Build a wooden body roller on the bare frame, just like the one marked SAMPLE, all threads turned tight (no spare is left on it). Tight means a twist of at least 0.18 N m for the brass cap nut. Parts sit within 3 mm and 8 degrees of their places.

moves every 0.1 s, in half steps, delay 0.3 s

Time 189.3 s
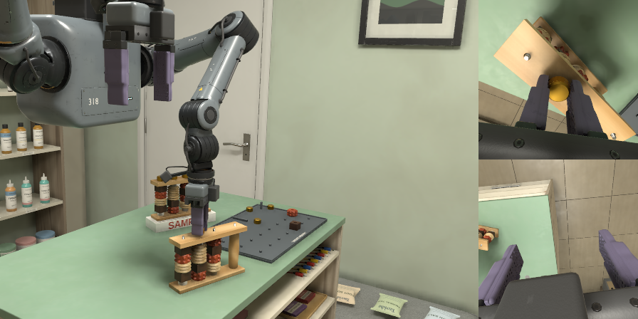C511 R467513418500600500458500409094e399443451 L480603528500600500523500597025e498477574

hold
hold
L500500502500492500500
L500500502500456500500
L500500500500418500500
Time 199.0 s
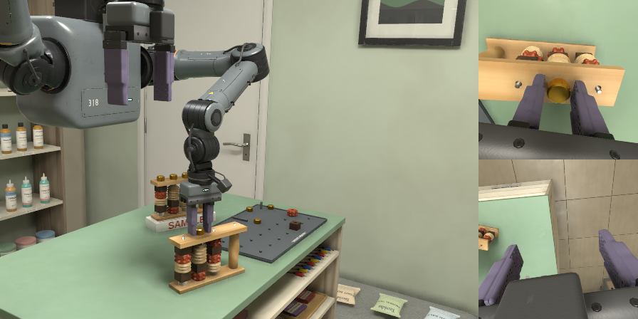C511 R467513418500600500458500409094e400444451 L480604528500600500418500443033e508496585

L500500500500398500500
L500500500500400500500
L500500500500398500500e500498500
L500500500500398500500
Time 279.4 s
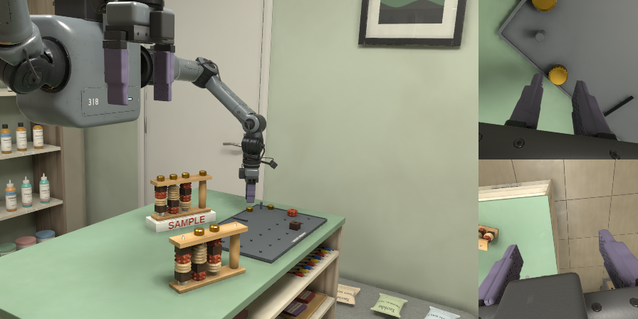C511 R467513418500600500458500409094e399444450 L515626677500600499508499400036e464507699

L500536500
L500520500
L500506500
hold
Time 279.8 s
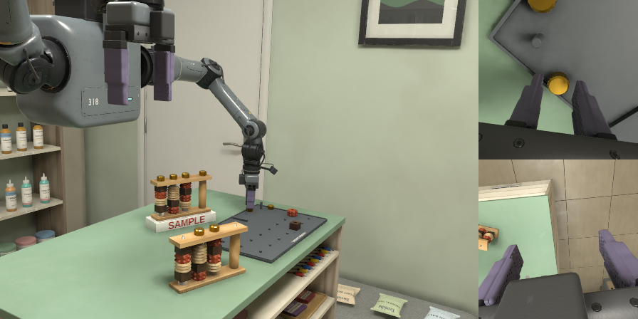C511 R467513418500600500458500409094e399444450 L515633677499600500508500400036e469508697

L500502500500500498464
hold
L500502500500500500500
hold
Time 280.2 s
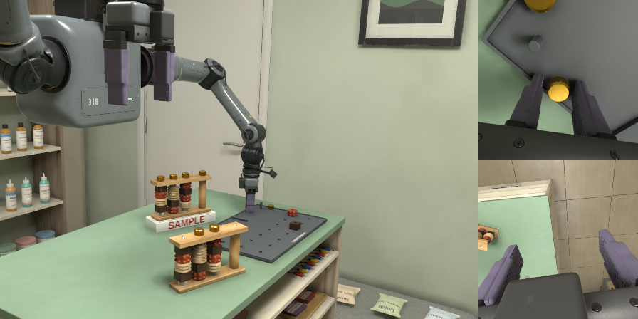C511 R467513418500600500458500409094e399444450 L515635677500600500508500400036e471508696

hold
hold
hold
hold
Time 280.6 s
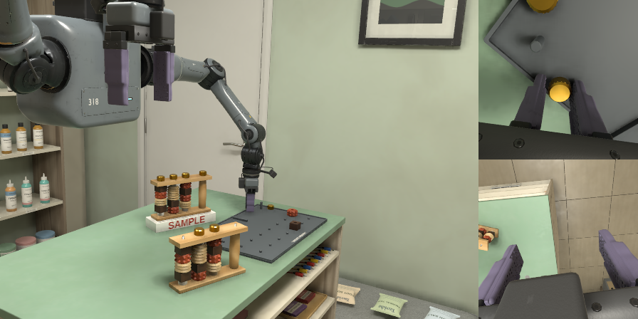C511 R467513418500600500458500409094e399444450 L515635678500600500508500400025e471508696

L499474494
L499442494
L500416500
L500402498
L498396490500496502500
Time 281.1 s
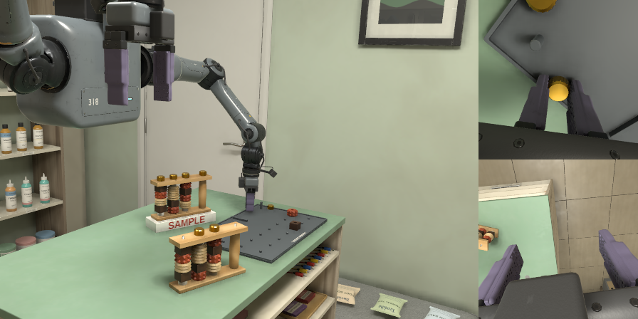C511 R467513418500600500458500409094e399444450 L515633677500600500508500400025e469508697

L495396481500494502500
L492400471500490502500
Re500500500 L488408456500486500500e487484504
L481430435502480500500e504480501
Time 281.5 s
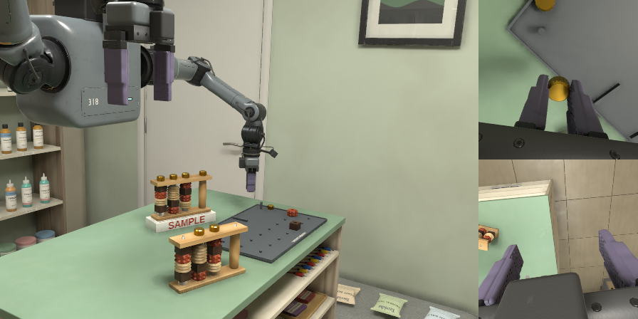C511 R467513418500600500458500409094e399444450 L515612676501600500509500400025e457506702

L476456416502474502500
L474478401500470502500
L473494397498468502500
L471500397500468502500
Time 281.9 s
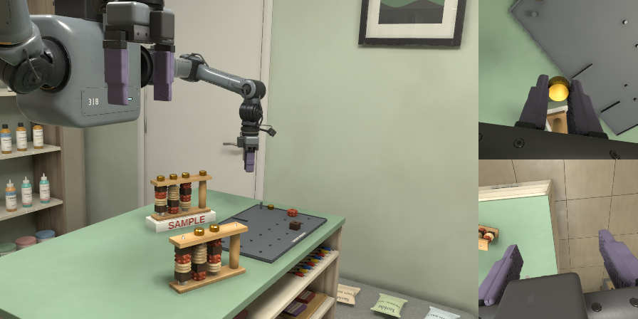C511 R467513418500600500458500409094e399444450 L513594668501600500518500402025e453503703

L471500397500468500500
L471500395500468500500
L473500397498466500500
L473500397498466500500
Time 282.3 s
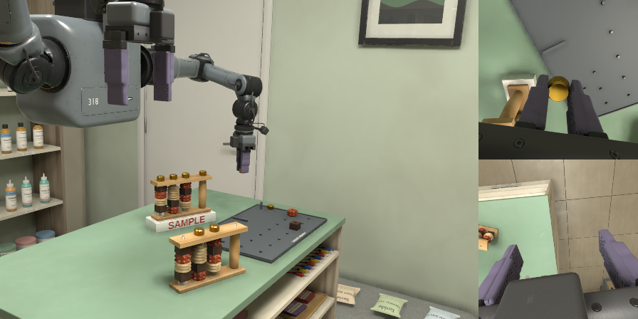C511 R467513418500600500458500409094e399444450 L506590644500600500543500410025e464503699

L471500397500468502500e595506429
L471500397500468502500e598494413
L473498397500466500500e596478399
Re498500498 L473500399500468500500e588464384
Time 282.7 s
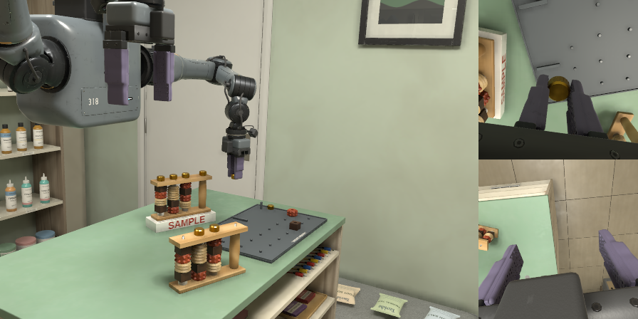C511 R467513418500600500458500409094e399444450 L500590623501600500562500421025e483505689

L473500397500468500500e578454370
L473498397500466500500e564460368
L471498397498466502500e546462369
L471500397498468502500e532470369
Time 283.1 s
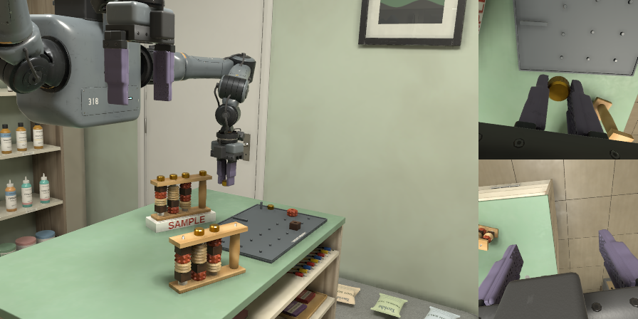C511 R467512418500600500458500409094e399444450 L493590597500600500581500441025e504501666

L473500399500468500500e521484372
L473500397500466500500e512498380
L471500397498468500500e499506383
L471498397498468500500e490492387
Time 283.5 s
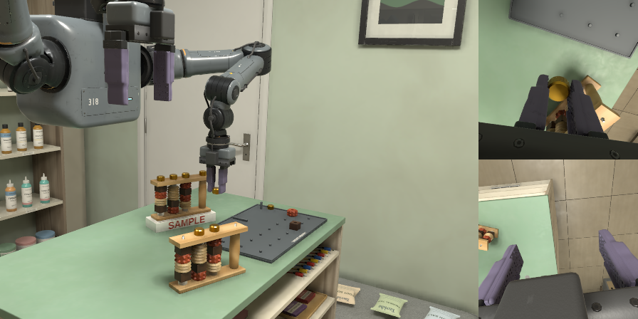C511 R467513418500600500458500409094e400444450 L487590575500600500593500463025e515492635

L471500397500468500500e482482388
L473506397500472500500e475496393
L473512399498476500500e472514403
L474520405498482500500e468522412
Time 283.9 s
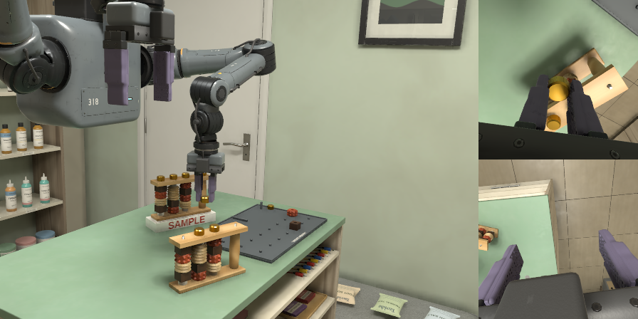C511 R467513418500600500458500409094e400444450 L480590551500600500599500488025e515491608

L475528411500490500500
L480526432500496500500
L487518454
L497512477
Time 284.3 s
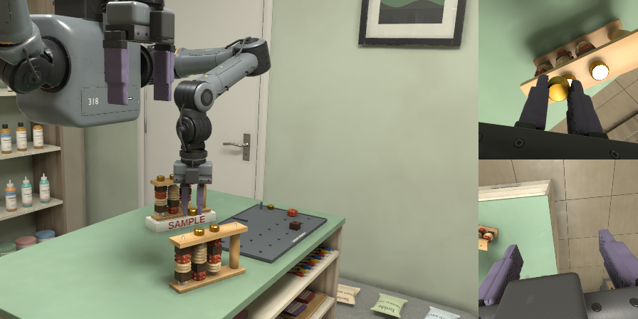C511 R467513418500600500458500409094e400444450 L474593529500600500600500506025e509493586

hold
hold
hold
L497506508
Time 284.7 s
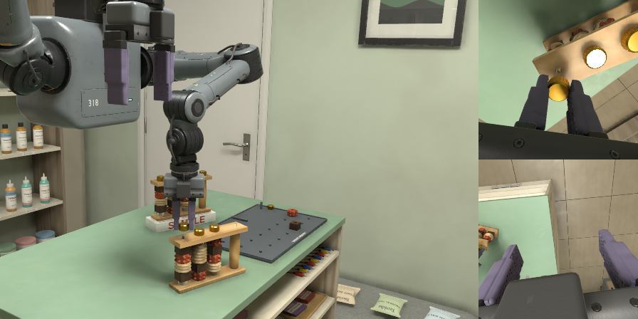C511 R467513418500600500458500409094e400444451 L471598518500600500600500508025e504497576

L496514516
L496518514
L499516504
L500510500
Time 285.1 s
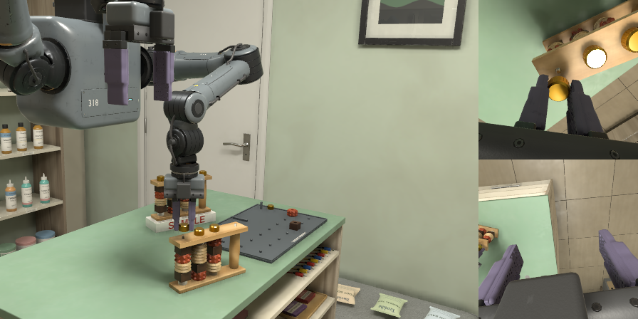C511 R467513418500600500458500409094e400444451 L471598519500600500600500508025e504498576

hold
hold
hold
L500502500
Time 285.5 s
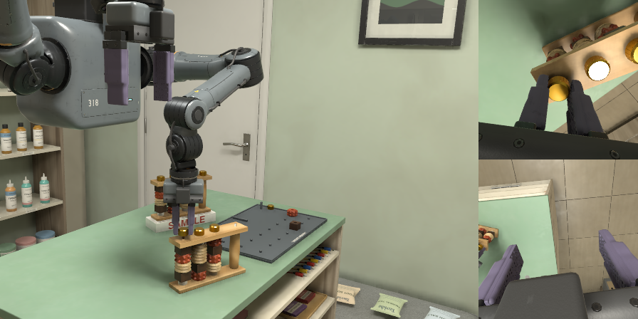C511 R467513418500600500458500409094e400444451 L470601520500600500600500508025e504500576

L502506500
L500510500
L500510500
L500508500
L500500500
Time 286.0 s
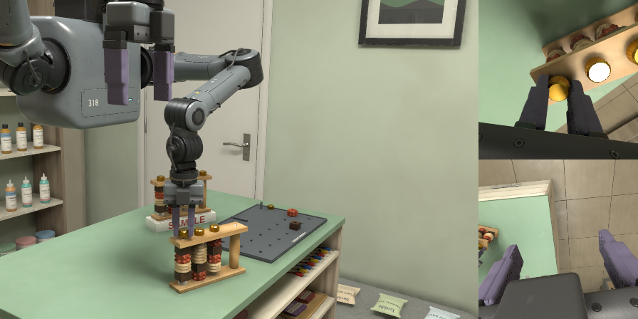C511 R467513418500600500458500409094e400444451 L471603520500600500600500508025e504501576

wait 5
L500500500500516500500
L500500500500538500500
L500502500500568500500
L500502500500594500500e493472491
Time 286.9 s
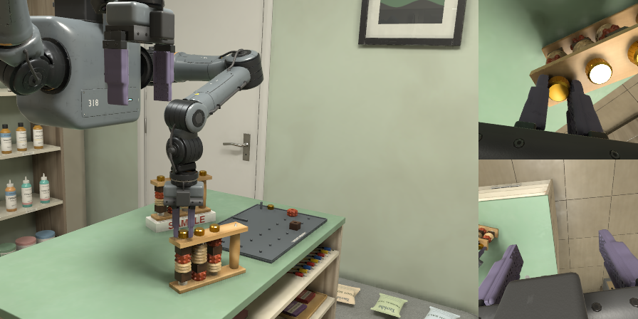C511 R467513418500600500458500409094e400444451 L471603520500600500600500508025e504501576

L500502500500604500500
L500502500500606500500e490468488
L502500500500608500500
L502500498500608500500e484464485
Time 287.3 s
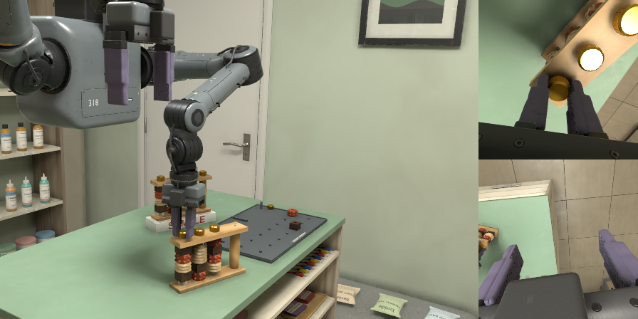C511 R467513418500600500458500409094e400444451 L470603520500600500595500469025e503497575

L502500498500606500500
L500502500500606500500
L500502500498608500500e478466483
L500500498498608500500e487480490
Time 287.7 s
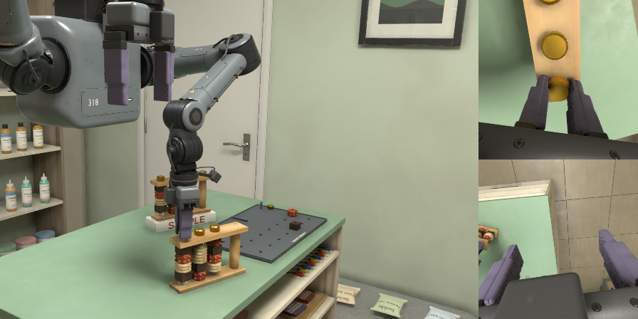C511 R467513418500600500458500409094e400444451 L470603520500600500532500405025e501490572

L502500498500608500500e496494497
L500500498500608500500e500502500
L500500498498606500500e500502500
L500500498498606500500e498498498
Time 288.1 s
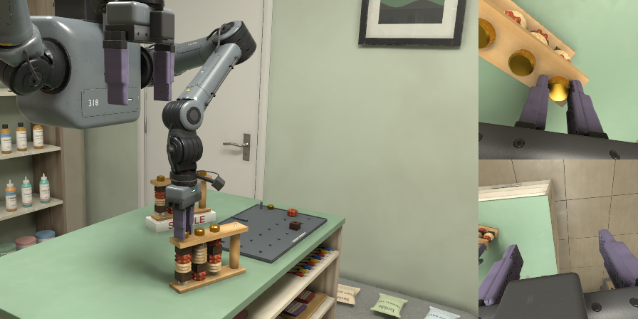C511 R467513418500600500458500409094e400444451 L470603521500600500452500412025e497484570

L500500498500608500500e498498498
L500500498500608500500e500500500
L498500498500608500500e502506500
L498500498500608500500e502504500
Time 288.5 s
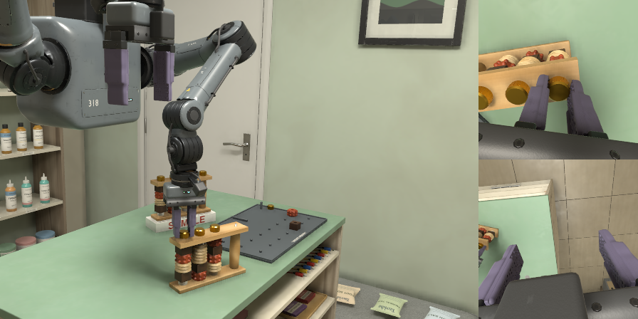C511 R467513418500600500458500409094e400444451 L471603521500600500403500475025e497484570

L498500498500608500500e496494497
L498500498500608502500e500500500
L498500498500608502500e500502500
L498500498500606502500e500500500
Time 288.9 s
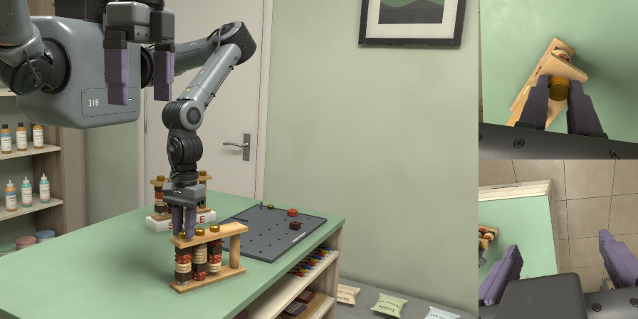C511 R467513418500600500458500409094e400444451 L471603521500600501417500555025e497484569

L498500498500608500500
L498500500500600500500
L498500500500562500500
hold
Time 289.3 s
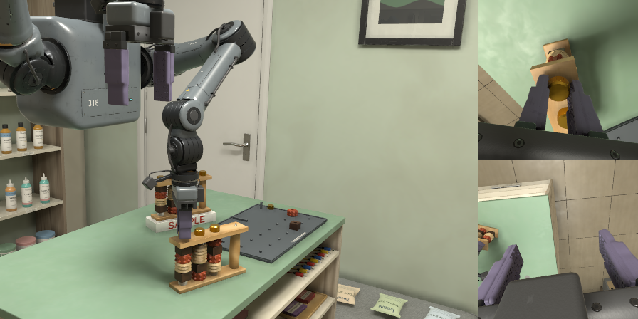C511 R467513418500600500458500409094e400444451 L471603520500600500484500599025e497484569

hold
hold
L498500498500500500510
L498500498500500500508
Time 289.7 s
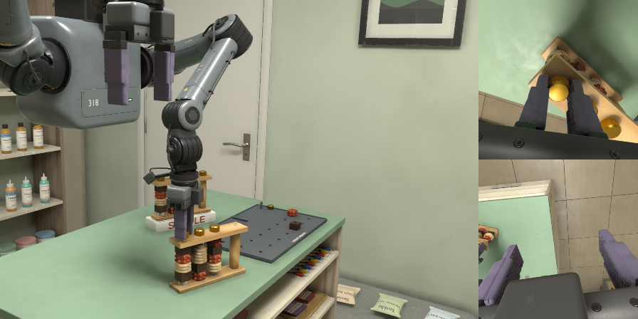C511 R467513418500600500458500409094e400444451 L471603521500600500532500595025e494480568

hold
L500500500
L502500502502476500500
L500500502500434500500
L500500500500408500500
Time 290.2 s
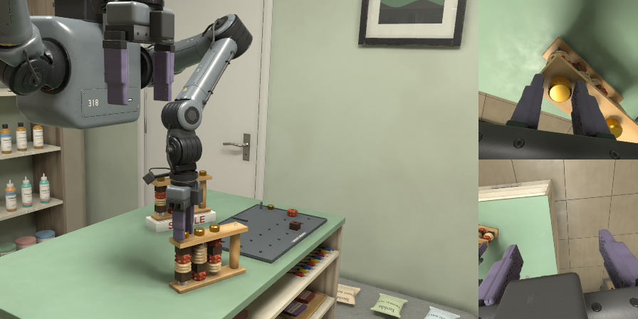C511 R467513418500600500458500409094e400444451 L470603520500600500532500595033e494480567

L502500500500400500500
L500500500500398500500
L500500500500398500500
L500500500500398500500
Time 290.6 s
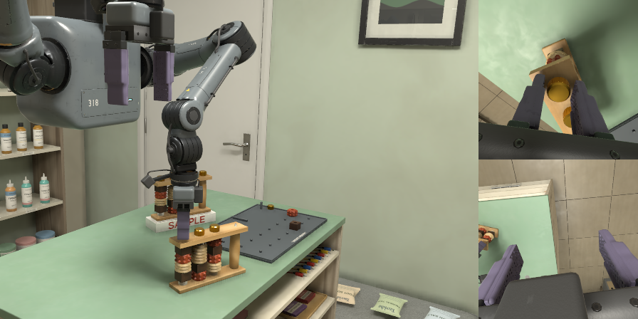C511 R467513418500600500458500409094e400444451 L471603520500600500480500598033e497484569

L500500500500398500500
L500502500500398500500
L500502500500398500500
L500500500500400498500
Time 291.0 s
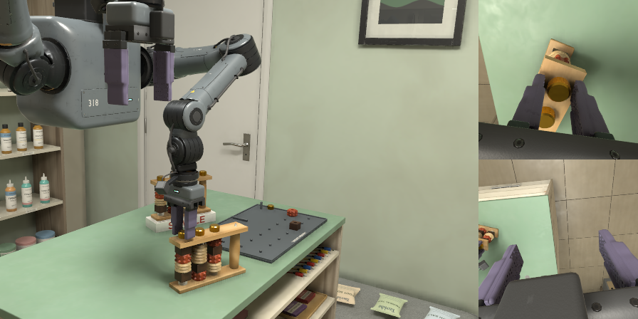C511 R467513418500600500458500409094e400444451 L471603520500600500416500555033e501491573

L500500498500400498500
L498500498500398500500e505524507
L500500500500398500500
L500500500500398500500
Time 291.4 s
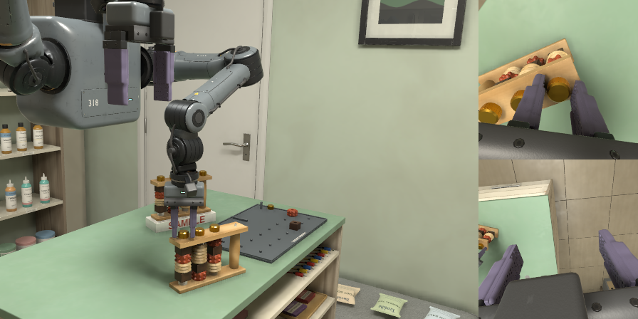C511 R467513418500600500458500409094e400444451 L471603521500600500401500490033e504499576

L500500500500398500500e502508502
L500500500500400500500e500498500
L500500500500400500500e500498500
L500502502500398500500e500500498
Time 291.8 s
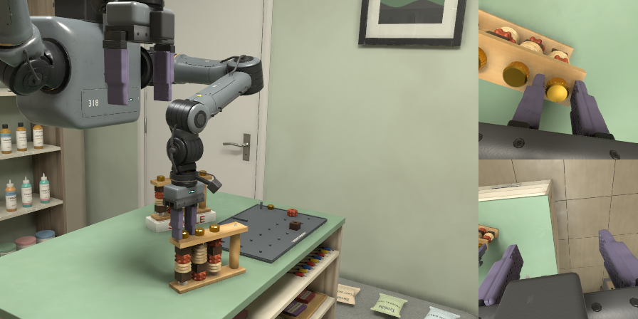C511 R467513418500600500458500409094e400444451 L471603520500600500445500416033e505505578

L500500500500398500500e500506498
L498500500502398500500e498496500
L500500500500398500500
L500500500500398500500e500500498
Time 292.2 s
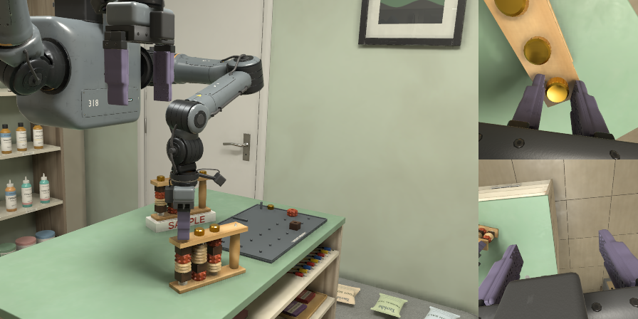C511 R467513418500600500458500409094e400444451 L471603520500600499510499401033e505505578

L500502502500398500500e500496500
L500498500500398500500e499488496
L500498500500398500500e500496500
L500500500500398500500e502514502
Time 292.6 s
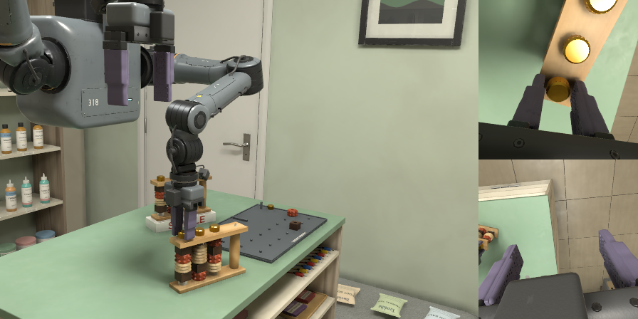C511 R467513418500600500458500409094e400444450 L471603520500600500583500445033e505505578

L500500500500398500500e500502500
L500500500500422500500
L500500498500464500500
hold
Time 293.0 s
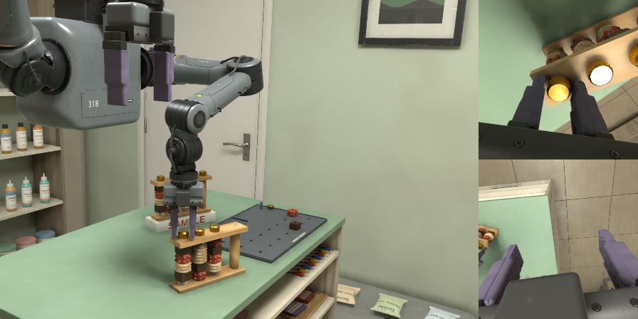C511 R467513418500600500458500409094e400445451 L470603521500600500598500520033e505506578

hold
L500500500500502500467
hold
hold
hold
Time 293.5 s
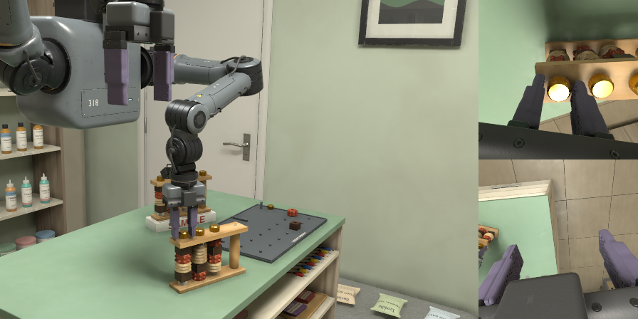C511 R467513418500600500458500409094e400444451 L471603520500600500589500545033e505506578

hold
hold
hold
hold
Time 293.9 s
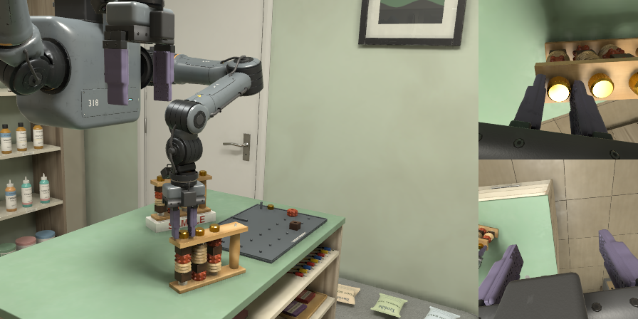C511 R467513418500600500458500409094e400444451 L471603520501600500590499544025e505506578

L500500500500508500500e499492496
L500500500500524500500e499490496
L500502500500550500500
L500502500500582500500e495472491
L500502500500602500500
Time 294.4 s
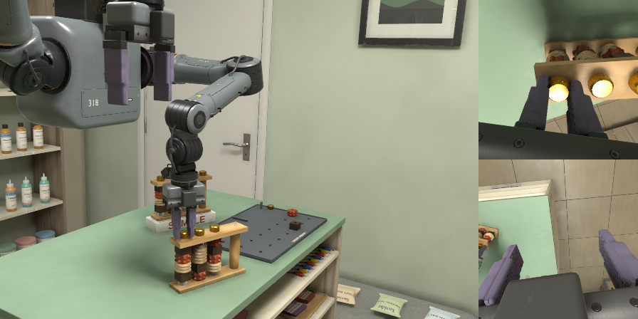C511 R467513418500600500458500409094e400444451 L471603520500600500591500542025e505505577

L500502500500608500500
L500500500500610500500
L500500500500608500500e490466488
L502500500500608500500
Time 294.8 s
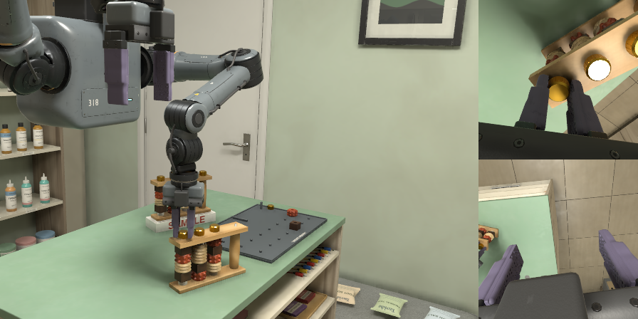C511 R467513418500600500458500409094e400444451 L470603520500600500599500486025e504500576

L502500500500608500500e482462483
L502500498500608500500
L502500498500608498500
L502500500500608498500
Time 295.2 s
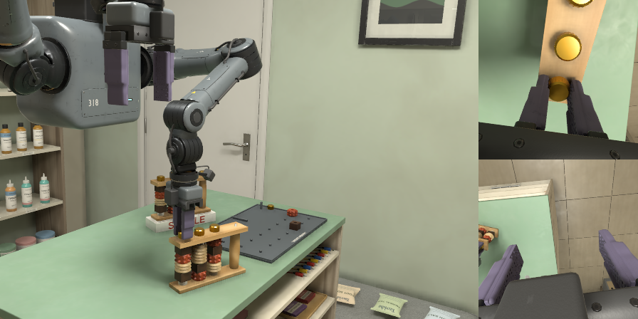C511 R467513418500600500458500409094e400444451 L470603520500600500556500417025e502493574

L500500500500608500500
L500500498500608500500e491486493
L500500498500608500500e500498500
L500500498500608500500e500498500
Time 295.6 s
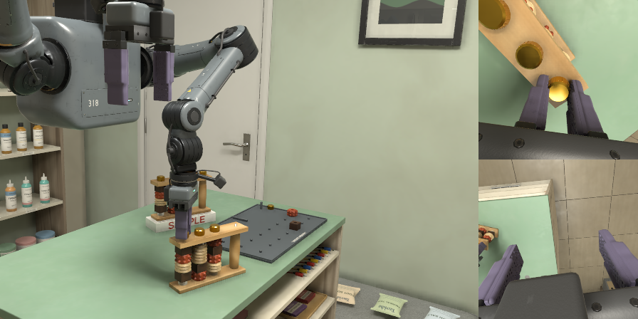C511 R467513418500600500458500409094e400444451 L470603520500600500476500403025e498486570

L500500498500608500500e500498500
L500500498500610500500e500498500
L500500498498608500500e500500500
L500500498498608500500e502502502
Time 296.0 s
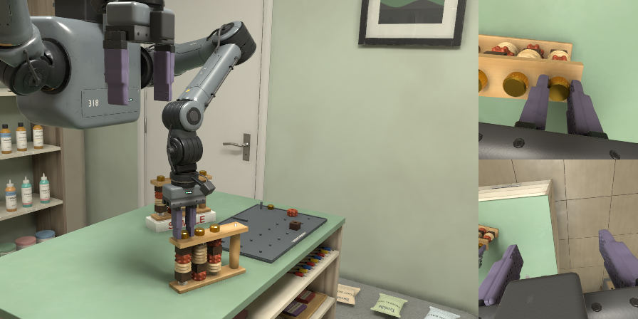C511 R467513418500600500458500409094e400444451 L471603521500600500412500452025e497484569

L500500498500608500500e500500500
L498500498500608500500e500500500
L498500498500610502500e500500500
L498500500500610502500e500500500
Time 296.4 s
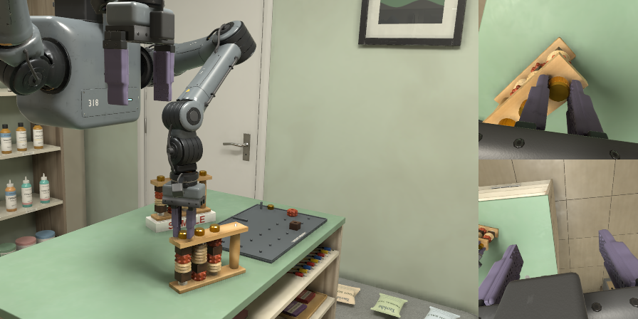C511 R467513418500600500458500409094e400444451 L471603521500600500406500533025e497484569

L500500498500608500500e502504500
L500500498500608500500
L498500498500608500500
L498500500500584500500
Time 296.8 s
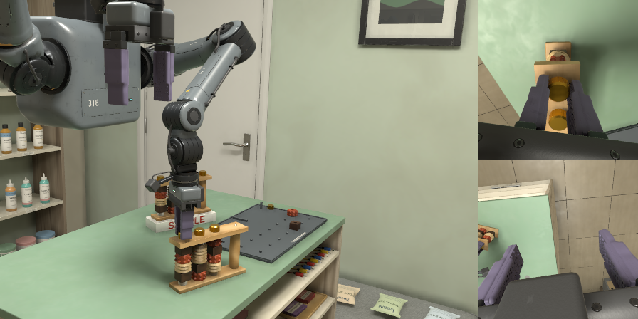C511 R467513418500600500458500409094e400444451 L471604521500600500462500592025e497484569

L500500500500538500500
hold
hold
L500500498500500500510
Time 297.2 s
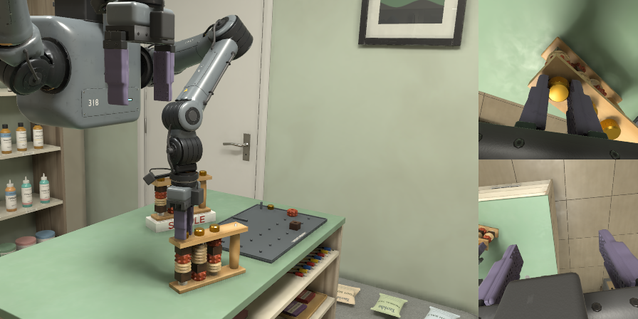C511 R467513418500600500458500409094e400444451 L471604520500600500536500593025e494480567

L500500498500500500508
hold
hold
L500500502500494500500
L500500502500458500500
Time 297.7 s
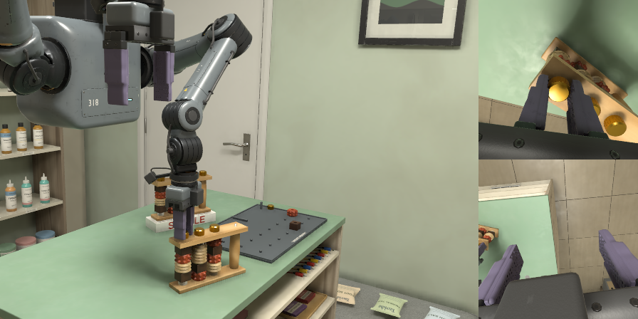C511 R467513418500600500458500409094e400444451 L471604520500600500539500592025e494480567

L500500500500418500500
L500500500500400500500
L500500500500398500500
L500500500500398500500
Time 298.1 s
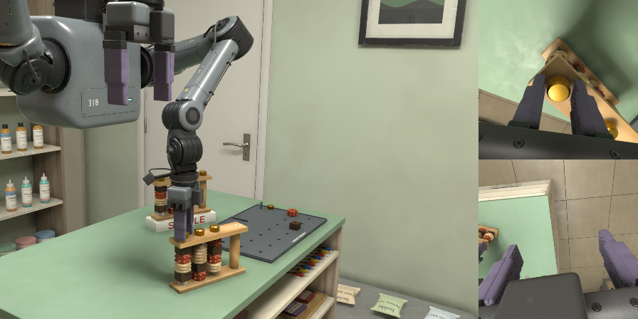C511 R467513418500600500458500409094e400444451 L471604520500600500517500598033e495481568

L500500500500398500500
L500500500500400500500
L500500500500400500500
L500500500500398500500
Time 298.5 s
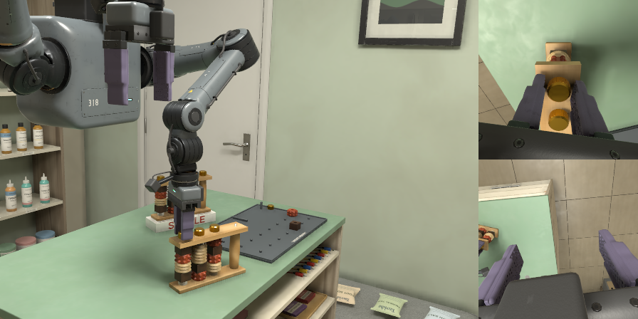C511 R467513418500600500458500409094e400444451 L471603520500600500442500582033e500488572

L500500500500398500500
L498500500500398500500
L500500500500398500500
Re500500502 L500500500500398500500e503524505
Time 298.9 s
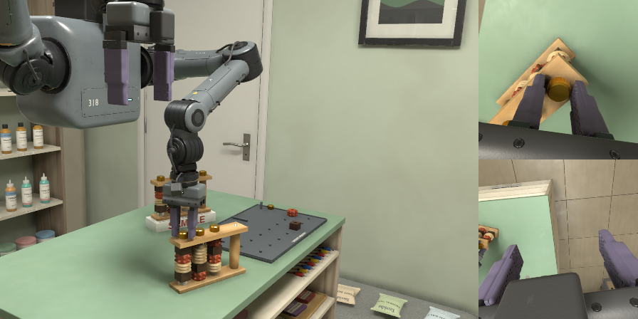C511 R467513418500600500458500409094e400444451 L471603520500600500402500517033e503496575

L500502500502400500500
L500502500502400500500
L500500500500398498500e500508500
L500500500500398498500e499500496
